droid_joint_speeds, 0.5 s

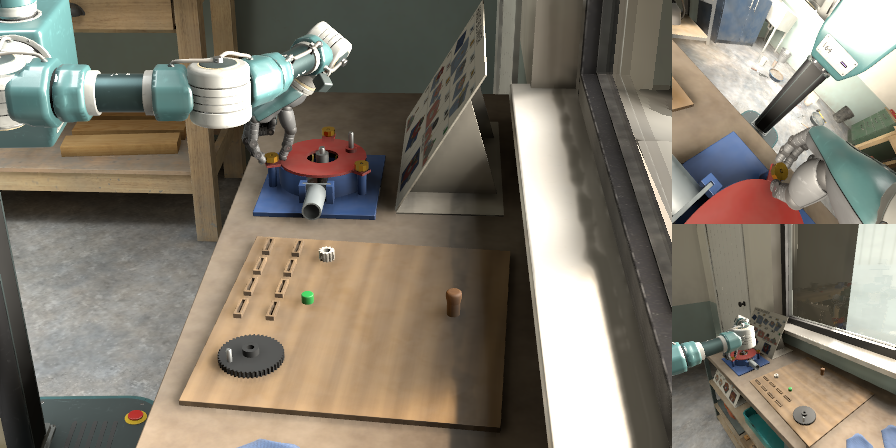R joints 90 5 -95 69 124 -106 -122, 456 76 74, -2 1 -100, -99 -15 2, 22, tips 15 28 124, 24 65 125, 7 65 125, -10 41 66, -21 39 59. Torso joints 600. Base. Camera 619 -1741 906, -2 88 -47, 100 1 -3

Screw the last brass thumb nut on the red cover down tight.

[-0.02, 0.11, 0.04, 0.08, 0.05, 0.17, 0.33, 0.97, 0.004, 0.032, -0.010, -0.002, -0.015, -0.006, -0.001, -0.013, -0.006, 0.000, 0.000, -0.005, 0.002, 0.000, -0.005, 0.000, 0.000, 0.000, 0.000]
